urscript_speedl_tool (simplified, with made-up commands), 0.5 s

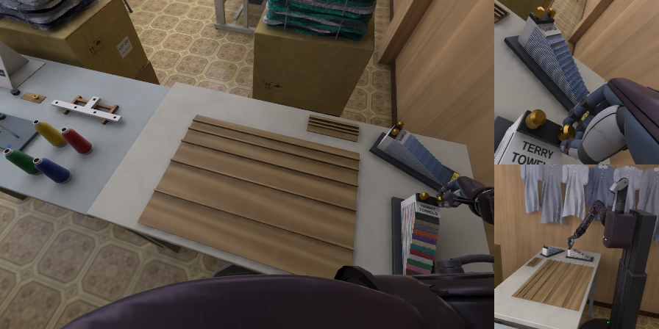R 503 545 211, 1 100 2, 52 -3 85, 3, tips 10 23 104, 20 46 106, 4 31 100, -8 36 47, -18 35 43. Base. Head -3 60. Camera 1428, 0 87 50, 100 0 0

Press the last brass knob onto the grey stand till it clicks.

speedl(in_tool([0.001, 0.002, -0.072, 0.00, 0.00, 0.00]), a=5)
rq_move(85)
set_thumb([0.004, -0.032, 0.001])
set_index([0.000, 0.045, -0.001])
set_middle([0.002, 0.074, 0.008])
set_ring([0.000, -0.006, 0.014])
set_little([0.001, -0.003, 0.009])
set_base([0.000, 0.000, 0.000])
set_head([0.00, 0.00])
